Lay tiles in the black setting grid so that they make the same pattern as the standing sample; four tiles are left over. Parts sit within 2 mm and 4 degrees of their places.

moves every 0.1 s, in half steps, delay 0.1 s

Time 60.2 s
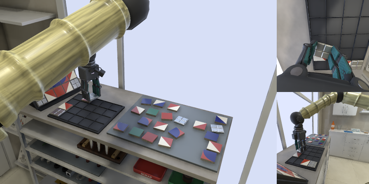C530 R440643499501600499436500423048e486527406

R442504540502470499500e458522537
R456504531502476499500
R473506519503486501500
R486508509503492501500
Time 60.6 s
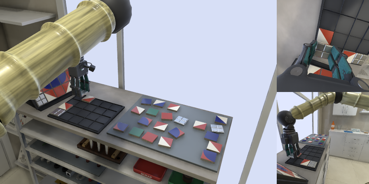C530 R428644507501600499453499412048e479531413

R494506502500496500500
R498502501
hold
hold
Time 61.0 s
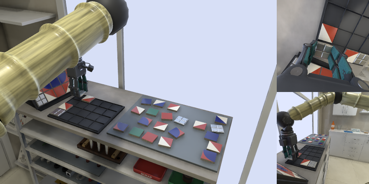C530 R427645508501600499455500410048e478532414

R499508498
R497518499
R498520501
R498516501
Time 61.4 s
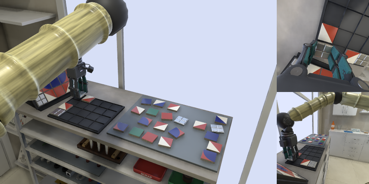C530 R427648508501600499455500410048e477534414

R500510500
R500506500
hold
hold
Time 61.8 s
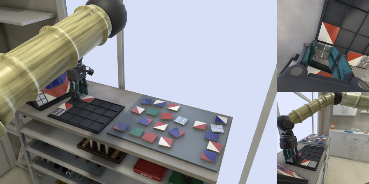C530 R427650508501600499455500410048e477534415

hold
R499500498500500500510
hold
hold
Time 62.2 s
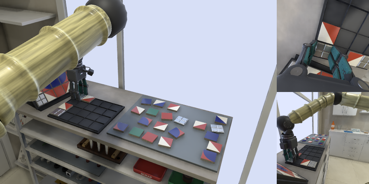C530 R427650508501600499455500410058e477534415

hold
R500496500
R500484500
R506472498
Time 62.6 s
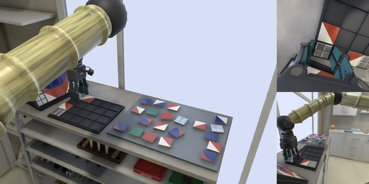C530 R427649508501600499455500411058e477534414

R531462486500496500500e531480474
R562460473500492500500e554478456
R594472459500490500500e571484444
R610488453500490500500e579494437
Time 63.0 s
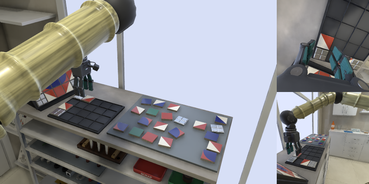C530 R440641503501600500460500408058e488529406

R618498450500488500500e579500432
R619498452500488500500e574504434
R618498450498488501500e569504432
R618500450497488499500e564506431
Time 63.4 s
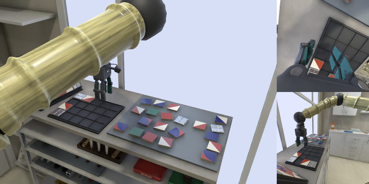C530 R466641492500600500468500405058e504530391

R618500450499488498500e562510430
R619500452500488500500e558512427
R618500450500488500500e555516429
R618500450499488498500e549516431
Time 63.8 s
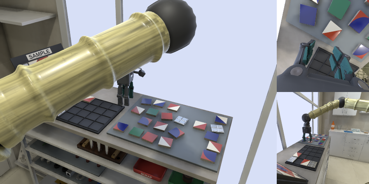C530 R493641481500600500477500403058e518532374

R617498453499488498500e543514433
R615498453499490498500e538516437
R603500456499490498500e533518445
R591502462500490500500
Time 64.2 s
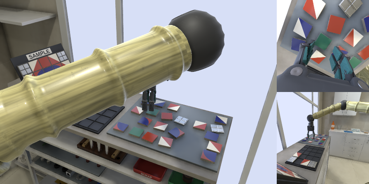C530 R518641471501600500486500401058e527536360

R572502471500492500500
R554504478499496498500
R533508486499498498500
R514508493499498498500
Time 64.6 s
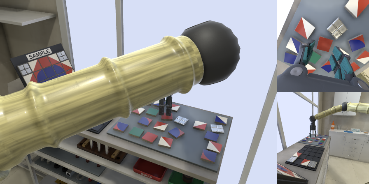C530 R531643465500600500490500401058e530538354

R503506497
R500500500
hold
hold
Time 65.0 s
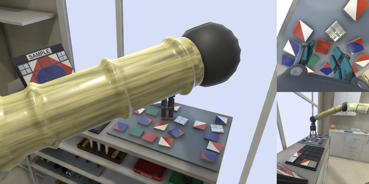C530 R532644465501600499490499400058e530538354

R498514501
R500528500
R500528500e502520506
R500522500e501516504
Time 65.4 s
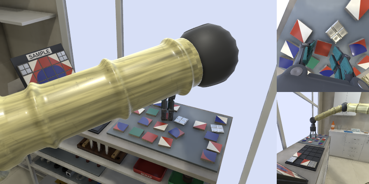C530 R532648465501600499490499400058e530541355

R500510500500500500500
hold
hold
R497500499500500500485
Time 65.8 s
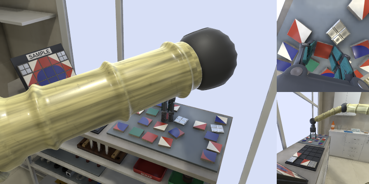C530 R532650465501600499490499400058e530541356

hold
hold
hold
hold
R498500501500500500493
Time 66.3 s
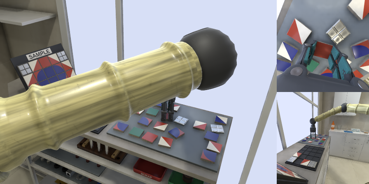C530 R532650465501600499490499400048e530541356

R498500501500500500504
hold
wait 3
R497486499
R490472502
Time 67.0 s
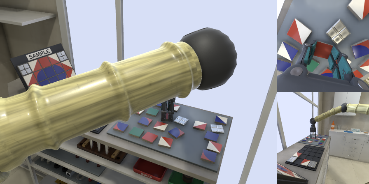C530 R532649465501600499490499400048e530541356

R459466515500504500500
R424468530500510500500
R396480541500514500500e474478546
R380490544500516500500e470484556
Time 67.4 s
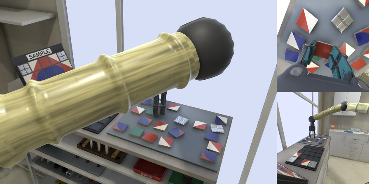C530 R518643471501600499484499401048e526536361

R374494545500516500500e462482565
R376498546500516500500e457482567
R378500545501514502500e452486571
R379500547501514502500e447484571
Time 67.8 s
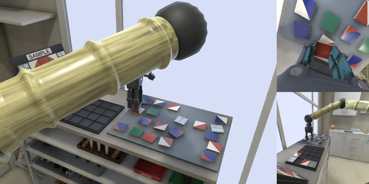C530 R490643481501600499472499404048e517532376

R377496548500516500500e444488572
R378496545500516500500e441490571
R391500540500514500500e444492561
R404500535501512502500e447494554
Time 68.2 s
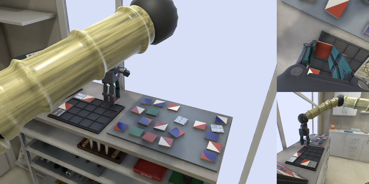C530 R464643491501600499461499408048e503530392

R423502528501510502500e457500544
R440504522502508499500
R462508514
R481510507500502500500
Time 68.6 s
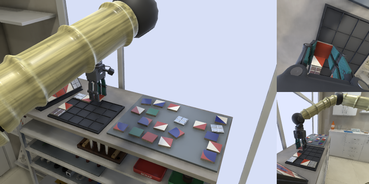C530 R451644496501600499456500410048e495529400

hold
hold
hold
R497498499
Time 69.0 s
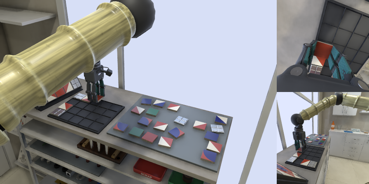C530 R450645496501600499455499411048e495530400

R498500501
R500508500
R502518499503500501500
R500520500
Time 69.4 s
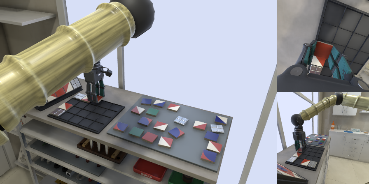C530 R450647497501600500455500411048e495531401

R500516500
R497510499
R497506499
hold
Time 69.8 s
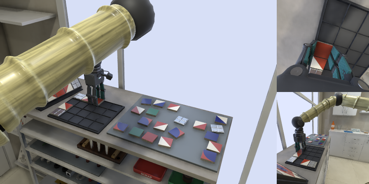C530 R450650496500600500455500411048e494532401

R500500500
hold
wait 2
R499500498500500500510
hold
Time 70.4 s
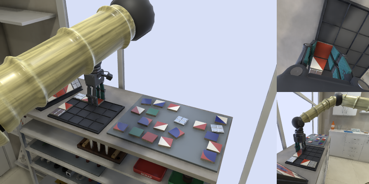C530 R450650496500600500455500411048e494532401

hold
R498498501
R498492501
R500480500
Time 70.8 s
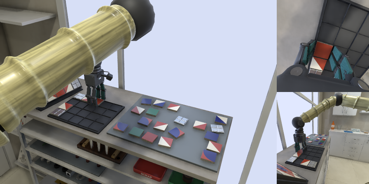C530 R450650496500600500455500411058e494532401

R514468493e515490484
R539460484499502498500e531486467
R569466472500504500500
R594480461500504500500
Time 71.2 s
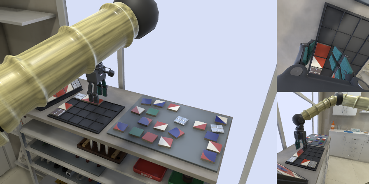C530 R456643494501600500454501411058e501528394

R609492453498504501500e559500434
R611496455498506501500e560508431
R611500455e556510432
R611498455499504498500e550510434
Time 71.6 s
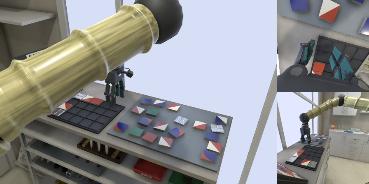C530 R480641485500600500451500413058e513529380

R610500453499504498500e548512433
R611500455500506500500e544514435
R611498455500506500500e540514436
R611500455499504498500e535516440
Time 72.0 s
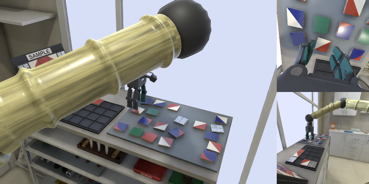C530 R505641474500600500448500415058e524532365

R609500455499504498500e532518443
R607500456499504498500e529516445
R600498459499504498500e523514453
R587500464499504498500e518512461
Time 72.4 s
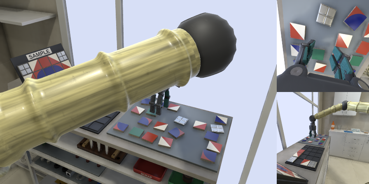C530 R529641464500600500446500416058e530536352

R572502471499504498500e514514474
R556504477
R537506484500502500500
R520508490
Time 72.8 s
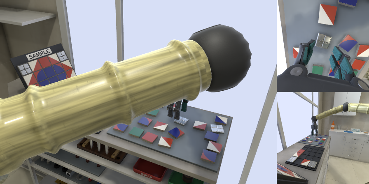C530 R544642458500600499444500417058e533539347

R509506497
R502502499499500498500
hold
hold
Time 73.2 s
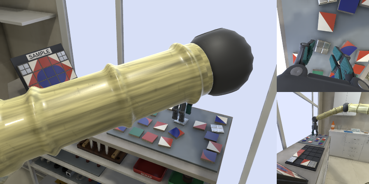C530 R547644458501600499443500418058e533539347

hold
R498514501
R498528501
R500528500
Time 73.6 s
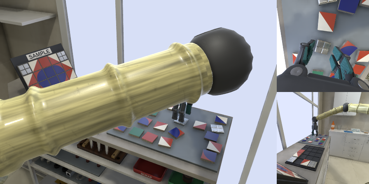C530 R547646458501600499443500418058e532540349

R500520500
R499510498
hold
hold
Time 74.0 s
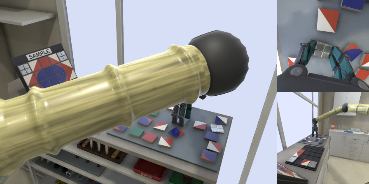C530 R547650458501600499443500418058e532541349

R498498501500500500485
R498500501
hold
hold
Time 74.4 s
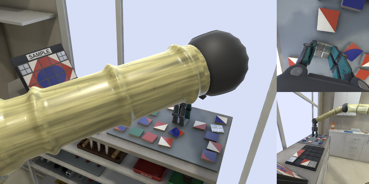C530 R547650458501600499443500418048e532541350

hold
R497500499500500500493
R497500499500500500504
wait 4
R497488499
R492476501
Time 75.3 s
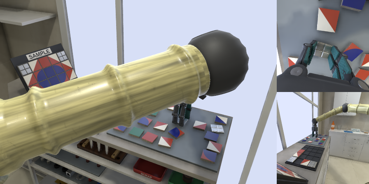C530 R547649458501600499443500418048e532541349

R468466512e497488499
R438468523499496498500e492486514
R408476534499494498500
R389486541500494500500
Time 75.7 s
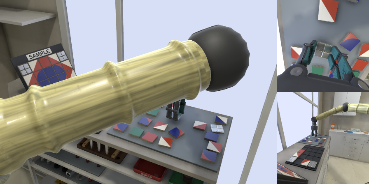C530 R535643462501600499445500416048e530537352

R382494544500494500500e474480550
R381496542501494502500e474490552
R383498541501494502500e470488556
R387500542501494502500e465486560
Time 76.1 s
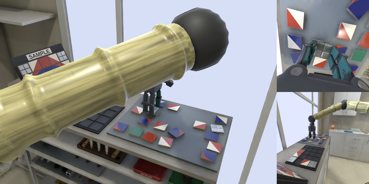C530 R509643472501600499449500414048e524533364

R391500540501494502500e463488561
R393500540500492500500e461492561
R402498534500494500500
R416498531501496502500
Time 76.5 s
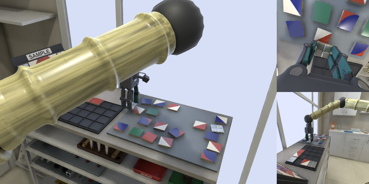C530 R486643480501600499453500412048e515530377

R434502524501496502500
R449506519
R468508512500498500500
R482508504e496508508
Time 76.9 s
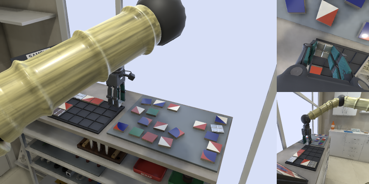C530 R474644485501600499455500411048e509529385

R494504500
hold
hold
hold
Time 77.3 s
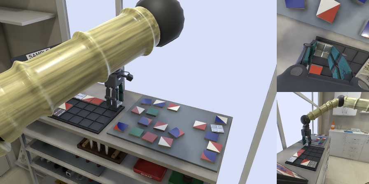C530 R474645485501600499455500411048e509530385

R498508501
R500516500
R502520499
R500516500
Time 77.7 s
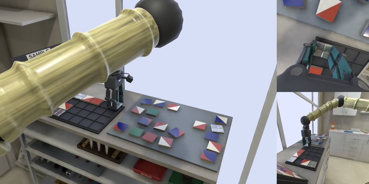C530 R474648485501600499455499411048e509531386

R498510501
R498504501
hold
R500502500
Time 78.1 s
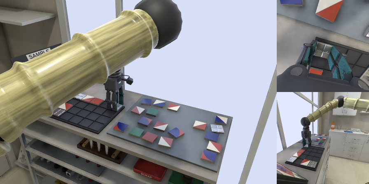C530 R474650485501600499455500411048e509532387

hold
hold
R500500500502500499510
hold
R500500500500500500500
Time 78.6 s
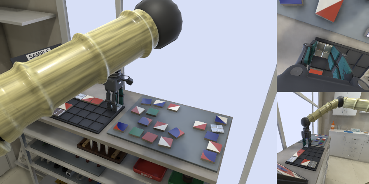C530 R474650485501600500455500411057e509532386

hold
R500490500
R499478498
R517466494500502500500
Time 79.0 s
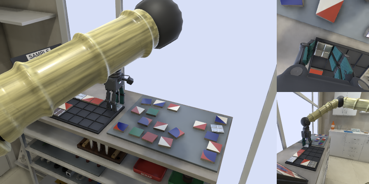C530 R474648485501600500455500411058e509531386

R548460485500506500500e528490460
R574468475500508500500e537498450
R590484471500510500500e538504447
R582498474500510500500
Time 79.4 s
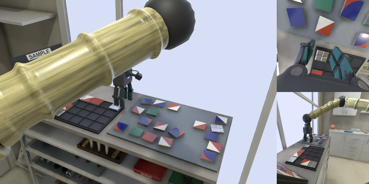C530 R489642480501600500450500413058e516530376

R567504479500508500500
R544506486499504498500
R524510491499502498500
R509508497
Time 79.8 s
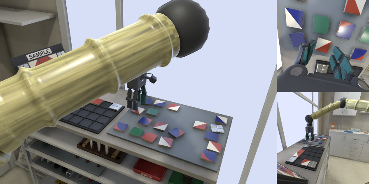C530 R500643477501600500447500415058e520531371

R502504499
hold
hold
hold
R500512500500502500500
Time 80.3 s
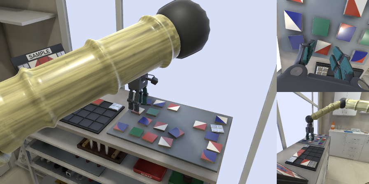C530 R500644477501600500447500415058e520531371

R501526502
R501528502e501520508
R500520500
R499510498
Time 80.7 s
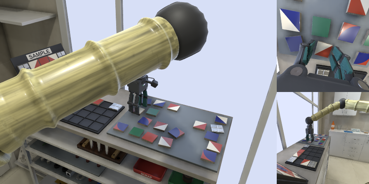C530 R501649477501600499446500416058e520534372

hold
R497500499
R497500499500500500485
hold
